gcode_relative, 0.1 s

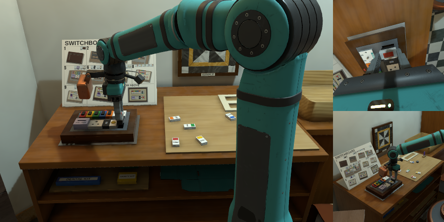R 456 418 871, 0 0 -100, -99 -15 0, 44. Camera -379 145 1318, 88 11 -46, 12 -99 -1

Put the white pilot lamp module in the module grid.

G91 G1 X0.3 Y0.0 Z-2.7 A0.0 B0.0 C0.0 S34.0
